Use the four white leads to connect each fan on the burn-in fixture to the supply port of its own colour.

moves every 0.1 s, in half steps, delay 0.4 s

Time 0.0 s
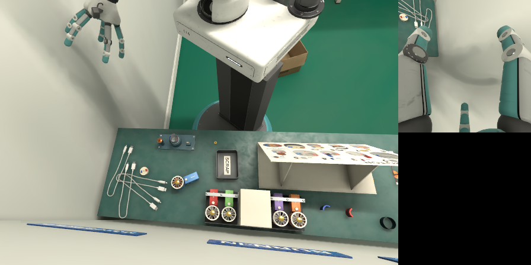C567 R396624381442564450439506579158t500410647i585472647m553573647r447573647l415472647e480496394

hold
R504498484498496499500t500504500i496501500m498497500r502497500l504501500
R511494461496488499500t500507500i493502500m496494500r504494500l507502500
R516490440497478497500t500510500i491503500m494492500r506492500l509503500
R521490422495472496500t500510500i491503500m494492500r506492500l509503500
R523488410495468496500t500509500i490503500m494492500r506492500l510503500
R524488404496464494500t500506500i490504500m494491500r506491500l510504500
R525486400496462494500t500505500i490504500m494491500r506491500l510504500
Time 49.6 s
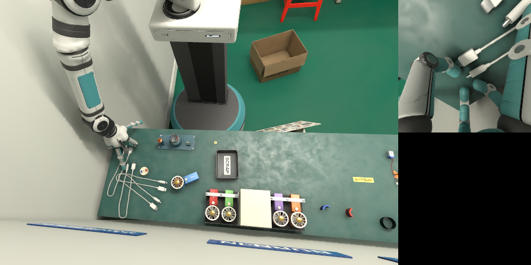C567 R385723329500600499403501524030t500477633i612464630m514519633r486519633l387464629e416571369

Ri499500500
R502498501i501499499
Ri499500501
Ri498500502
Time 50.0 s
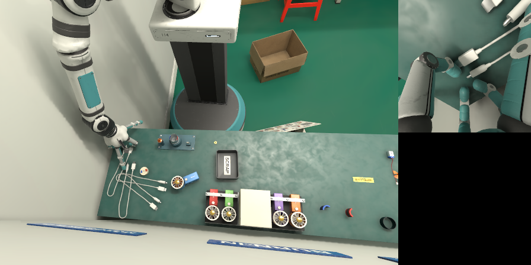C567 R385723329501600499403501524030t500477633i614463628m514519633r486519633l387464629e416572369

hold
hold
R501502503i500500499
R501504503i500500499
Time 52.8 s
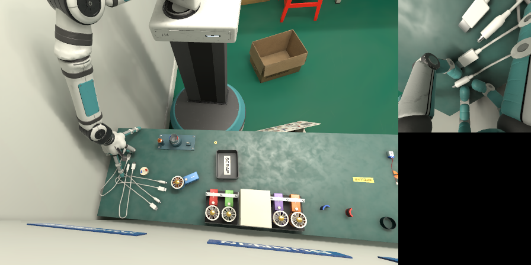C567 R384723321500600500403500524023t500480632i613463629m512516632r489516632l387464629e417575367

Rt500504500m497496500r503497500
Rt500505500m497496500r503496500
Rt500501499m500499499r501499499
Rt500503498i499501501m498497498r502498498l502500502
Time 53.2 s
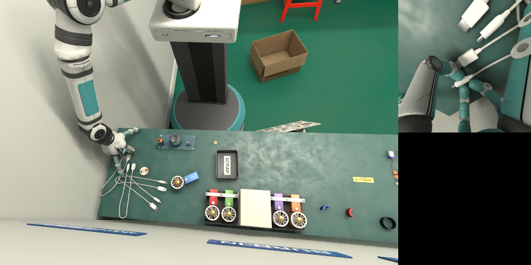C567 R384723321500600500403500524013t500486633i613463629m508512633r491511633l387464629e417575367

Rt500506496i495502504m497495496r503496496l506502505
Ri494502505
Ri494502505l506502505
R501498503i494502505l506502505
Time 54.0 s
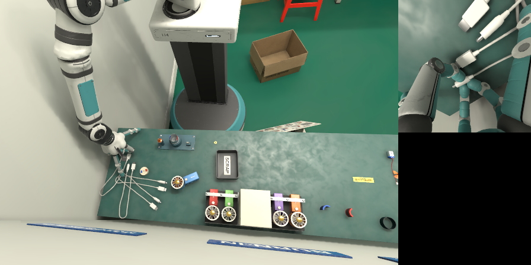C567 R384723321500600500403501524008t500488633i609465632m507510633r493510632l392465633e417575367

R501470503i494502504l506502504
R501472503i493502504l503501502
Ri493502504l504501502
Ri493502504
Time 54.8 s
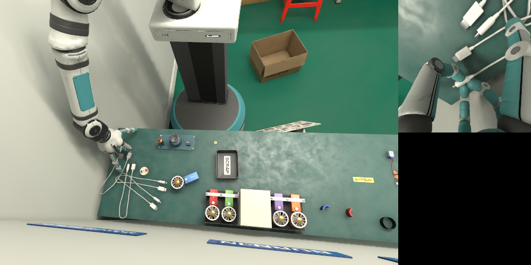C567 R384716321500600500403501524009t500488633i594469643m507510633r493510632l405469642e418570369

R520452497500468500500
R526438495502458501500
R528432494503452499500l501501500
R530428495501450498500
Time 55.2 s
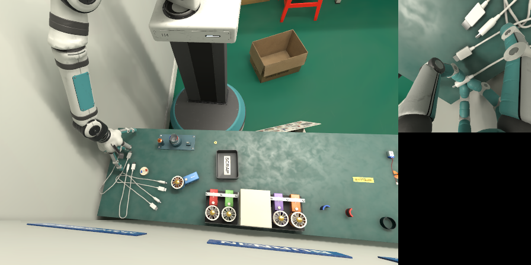C567 R385713321500600500401501517009t500488633i589471645m507510633r493510632l409470644e420568369

R527426496500450500500
R525424497500450500500
R520422497500452500500
R515420500498452499500
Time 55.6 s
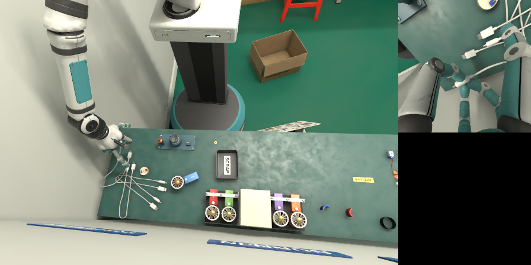C567 R390701319501600501401501487009t500488633i589471645m507510633r493510632l410471645e424560372

R511418500497450501500
R511416500497450501500
R510416502497450503500
R510416502497450503500
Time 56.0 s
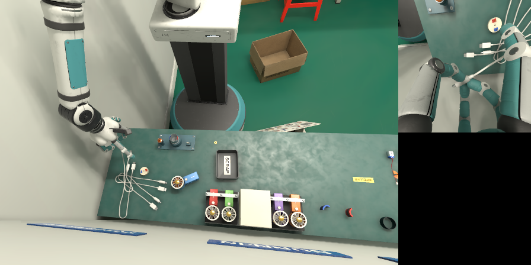C567 R395685319500600500412500452009t500488633i589471645m507510633r493510632l410471645e431549378

R510416502499450504500
R510416502498450506500
R510416502496450505500
R510416502496450505500
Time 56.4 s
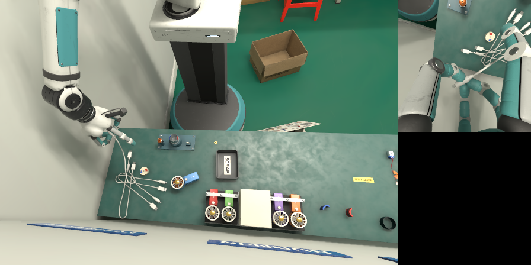C567 R397667318498600497437497423009t500488633i589471645m507510633r493510632l410471645e437540386

R510416502497452507500
R510418502497452507500
R510418502497450507500
R510418502496450509500
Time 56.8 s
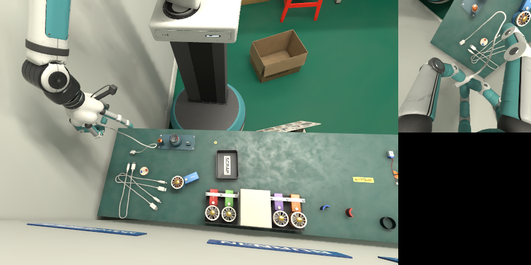C567 R399646318496600493475492403009t500488633i589471645m507510633r493510632l410471645e445531398

R510416502496452509500
R510416502496452511500
R507424509498452510500
R507440526503452508500
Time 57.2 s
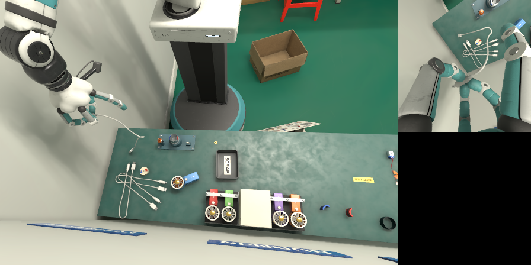C567 R401631318494599489508490401009t500488633i589471645m507510633r493510632l410471645e450527405

R504460549509452506500
R502486574514454503500
R499504592518456499500
R497510598519456497500
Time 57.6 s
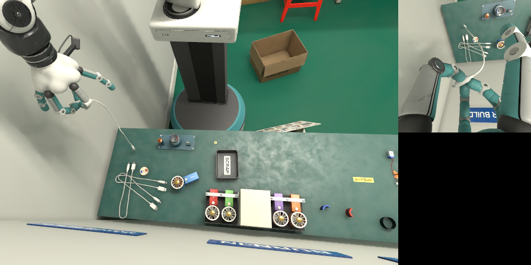C567 R403612320491598484548491413009t500488633i589471645m507510633r493510632l410471645e456523416

R497510598517458494500
R499512599516458492500
R498522590511464489500
R494542573502472486500
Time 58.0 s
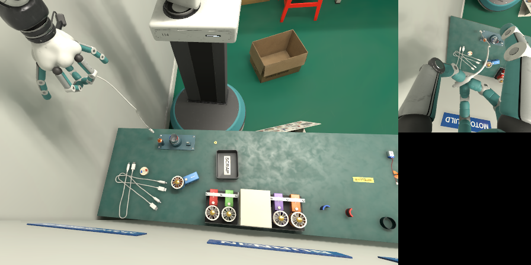C567 R404612338495600493575499434009t500488633i589471645m507510633r493510632l410471645e460522425

R493566549492482482500
R491586522483496482500
R490594504478508485500
R492596499479512487500
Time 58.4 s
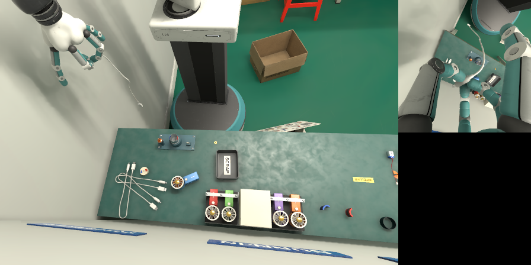C567 R403617357504600499590496456009t500488633i589471645m507510633r493510632l410471645e464521431

R493594491484510491500
R493588474491504496500
R493580454497498501500
R495572438505494504500
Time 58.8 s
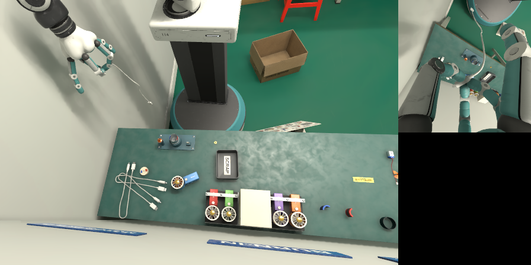C567 R402635360515598487588481457009t500488633i589471645m507510633r493510632l410471645e459522427

R496566429508492507500
R497564428507492509500
R497562428504494510500
R497562428503494510500
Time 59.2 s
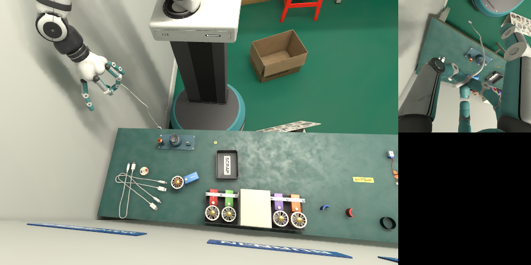C567 R401654352517597482587476456009t500488633i589471645m507510633r493510632l410471645e448525417

R496562429502494512500
R496562429500496511500
R498562430497496512500
R497564432497496512500
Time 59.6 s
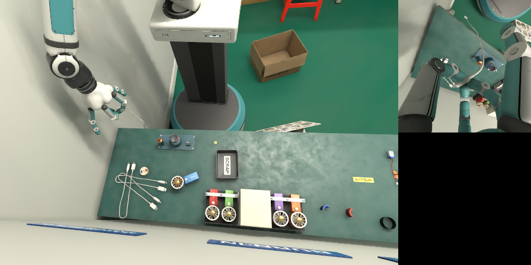C567 R400668336512599488591484460009t500488633i589471645m507510633r493510632l410471645e438532400

R495562431496498511500
R496562429494498510500
R496562429493498512500
R495564431491500511500
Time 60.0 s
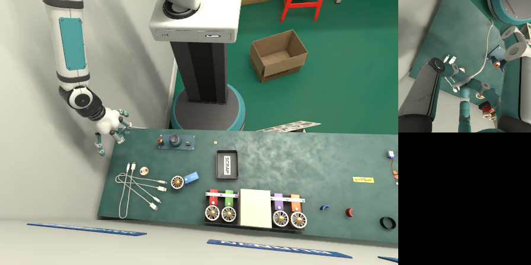C567 R399683320504599489593492464009t500488633i589471645m507510633r493510632l410471645e433542385

R497564432493500508500
R499564433
R501566434503498499500
R502568436510498496500
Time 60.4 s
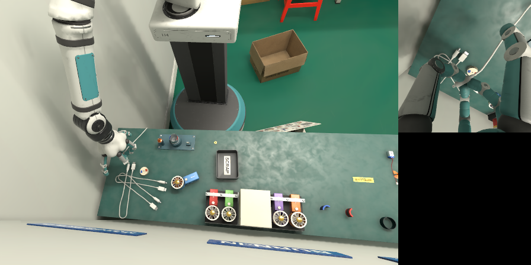C567 R398697304497599486594498466009t500488633i589471645m507510633r493510632l410471645e431555372

R503566439514498493500
R502560441512500492500
R497544449509500493500
R489526459505500498500i495502503l501500500
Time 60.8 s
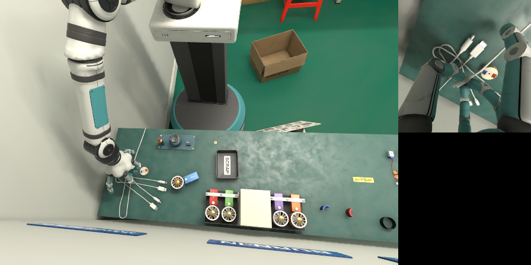C567 R398712289496599486594499466009t500488633i589471645m507510633r493510632l410471645e430571361

R480512470504500500500i493502504l501501501
R476504480505500498500
R478500489
R486502498503500497500
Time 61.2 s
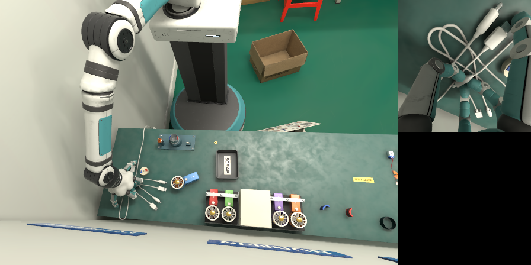C567 R398721278500600497594499467008t500488633i602467637m507510633r493510632l410470644e430594353

hold
R498504506i496501503
hold
hold
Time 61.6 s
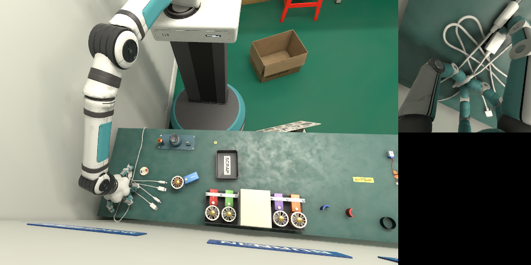C567 R394721273499600498594501466008t500488633i598469640m507510633r493510632l412473646e430601352

Ri494501503
Ri493501504
hold
Rt500504497i495501502m498497498r502497498l498497499
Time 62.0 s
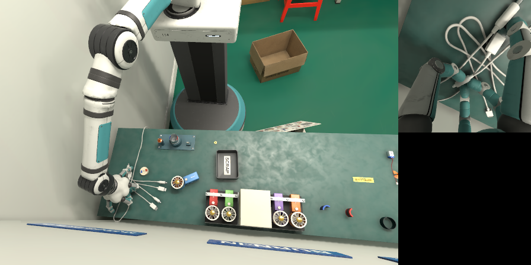C567 R394721273498600498594501467008t500488633i597469641m507510633r493510632l412473646e429602352

Rt500495500i503498498m503504500r497504501l496497498
Rt500483503i508497494m510513503r490513503l487494492
Rt500479503i514495490m512516503r488516503l477491485
Rt500483502i514495490m511514503r489514503l478491485
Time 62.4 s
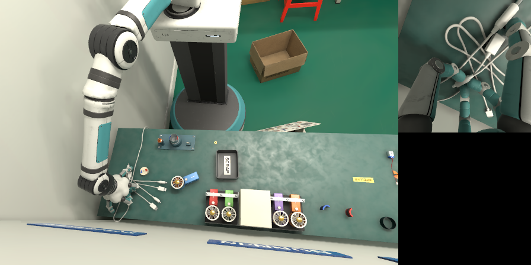C567 R394721273499600499594501467009t500488633i596469641m507510633r493510632l412473646e429602352

Ri511496491m508510502l484494487
Rt500495500i505498496m507509503l494498494
Rm506508503r499502500l499500499
Rt500499500m505507503l498500498
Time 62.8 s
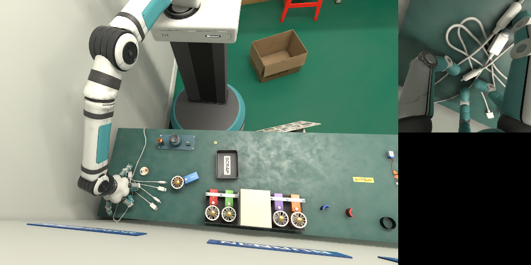C567 R393722273499600499594501466039t500471635i606466635m515520634r484522635l396467637e429603352

Rt500501500i499500501m504506503
Rm504506503l497499497
Rt500500501
R502498501
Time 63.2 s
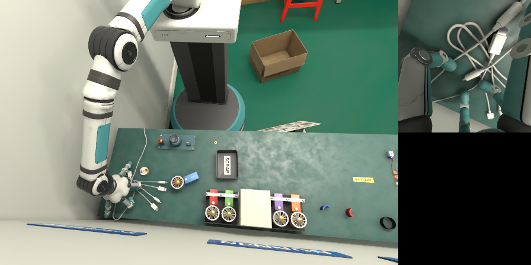C567 R393722274500600500594500466053t500465635i613463629m520527635r480528636l389464631e429603352

R502496501
R501490503m502505502
R501480503
R500466504m500501501
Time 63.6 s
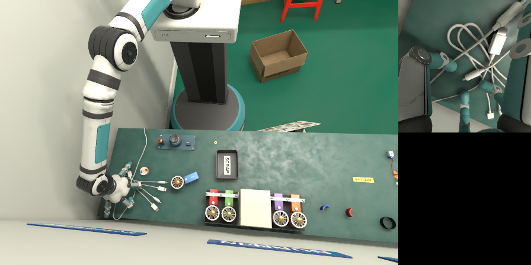C567 R393721274500600500594500466054t500466636i613463629m521529636r480528636l389464631e429603352

R502450512m498497499
R501440518m497496499
R502436527m498496499
R502444527
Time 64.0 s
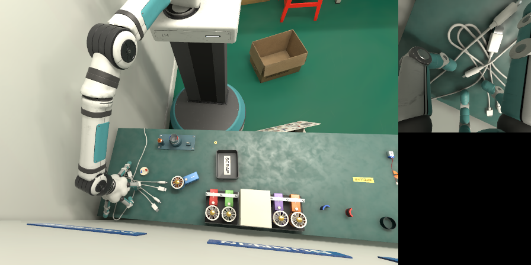C567 R394718274500600500594500466057t500465636i613463629m523533638r480528636l388464630e429599352

R500468515
hold
hold
hold
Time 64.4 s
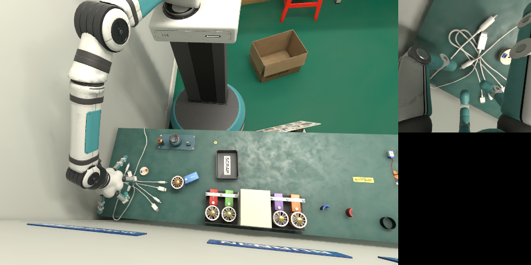C567 R394706278500600499594500466054t500465636i613463629m521529637r480528636l388464630e430587355

Rt500499501i499500500m500501500r499501501l499500499
Rt500489507i494502505m506509506r493509507l504501503
Rt500469512i485505511m518524512r482524513l514504510
Rt500457510i478507514m527537510r473537510l521507513
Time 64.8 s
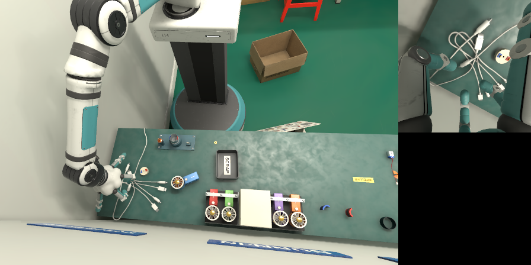C567 R394704279500600499594500466054t500465636i613463629m521529637r480528636l388464630e430584356

Rt500461503i479507512m525534503r475534503l519506510
Rt500477499m516522498r484523498
Rt500487498
Rm503504499
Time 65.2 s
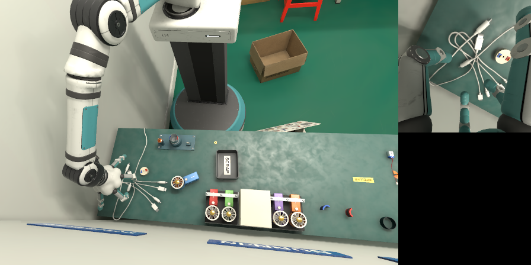C567 R394704279500600499594500466093t500445647i603466637m532544646r468543647l399467639e430584356

Rt500497499
hold
R501496507501502498500t500504500i496502501m498497500r502497500l503501500
R504490521500502494500t500507500i492503501m496494500r504495500l506502500
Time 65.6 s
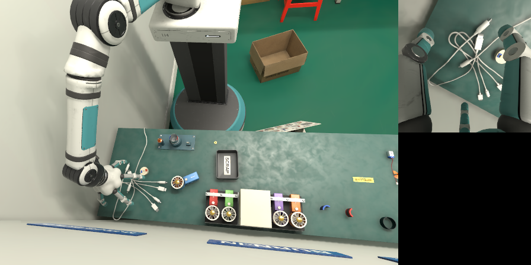C567 R394704279500600499594500466158t500412647i586472646m552572647r447573647l414472646e430584356

R507484535498502488500t500510500i490503501m494492500r505493500l509503500
R509478547499504487500t500510500i490503500m494492500r505492500l510503500
R512476555499506487500t500508500i490503500m494492500r506491500l510503500
R515474560498506484500t500506500i490503500m494492500r506491500l510503500
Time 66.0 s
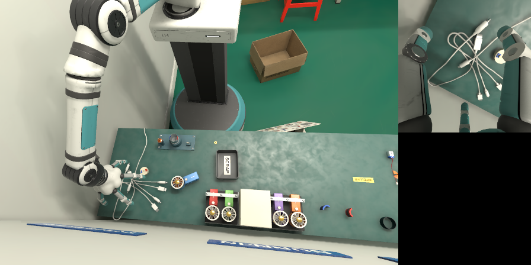C567 R394704280501600500594499466158t500412647i584473646m552571647r449571647l416473647e430583356

R515472564496506483500t500505500i490503500m494491500r506492500l510504500
R516470567494508483500t500505500i490503500m493491500r506492500l511504500
R517470571494510483500t500506500i490503500m493491500r506491500l511504500
R518470572496512483500t500507500i490503500m493491500r506491500l511503500
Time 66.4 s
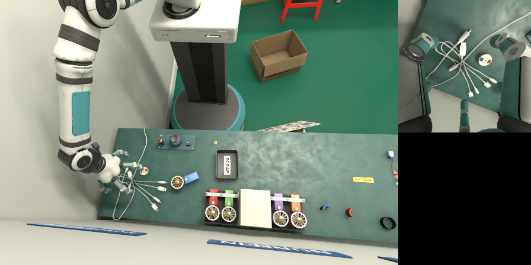C567 R397699292512599498592488462132t500425647i570477647m543560647r457560647l430477647e427571362

R517470569495512485500t500508500i490504500m493491500r506491500l511503500
R517472569493512486500t500509500i489504500m493490500r507491500l511504500
R518474572493514486500t500509500i489504500m493490500r507491500l511504500
R520480573494514487500t500509500i489504500m493490500r507491500l511504500
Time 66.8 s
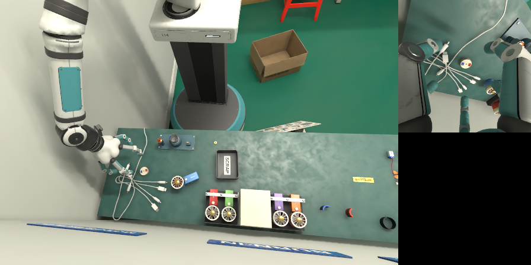C567 R401693304523597493587476457113t500431647i559481647m536550647r463551647l441481647e426562369

R520490573495516485500t500508500i489504500m493490500r507491500l512504500
R520504573497518486500t500509500i489504500m493490500r507490500l512504500
R521516571499518487500t500510500i488503500m493491500r507490500l512504500
R524524570499518487500t500511500i488503500m493491500r507490500l511503500
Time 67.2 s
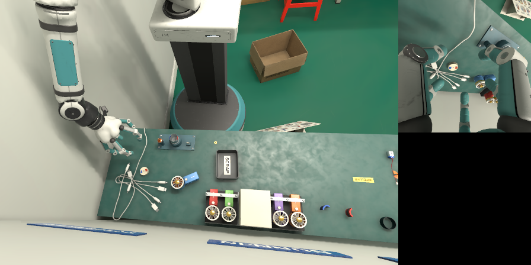C567 R405688319531594485579465450088t500442647i547485647m528539647r470540647l454485647e425552379

R524528570499518487500t500511499i494502499m497495499r504495499l505502499
R524528570501520487500t500511499i495502499m497496499r504495499l504501499
R524528570503520488500t500511500m499498500l502501500
R524528568502522490500t500501500m499498500l502500500
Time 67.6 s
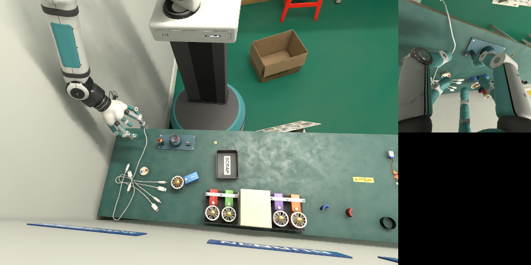C567 R409689334538590478568457441062t500454647i534489647m520528647r478529647l468490647e423547387

R522528567502524490500t500503499i492502498m496494498r505494498l507502498
R522530569502524490500t500502500i499500500m500499500r500499500l501500500
R519534566504524491500t500505500m501501500
R514544557504526491500i503499501l497499501
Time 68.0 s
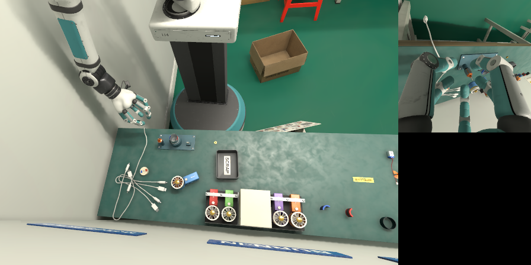C567 R414696349543586472554451432044t500467647i527491646m517523647r483524646l473491646e418547391

R505556547504524491500t500501499i498501499m498498499r502498499l502501499
R498564538505522493500t500501500i501500500m500501500r500501500l499500500
R491568529503520497500t500501500i499501500m499499500r501499500l501501500
R488568523504518500500t500505499i495502498m497496498r503496498l505502498
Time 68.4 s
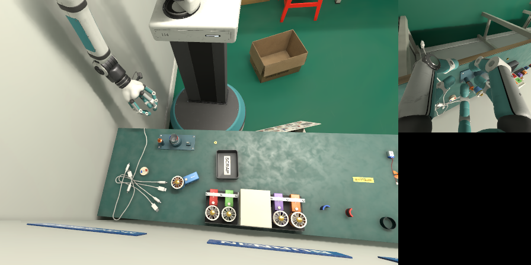C567 R419703363543584466536449422040t500470646i525492646m516522646r484522646l475492646e411550396

R491564522504516500500t500501501i502499501m501501501r499501501l498499501
R492558520504514501500t500500501l498499501
R493552519504512501500
R491544516504510501500
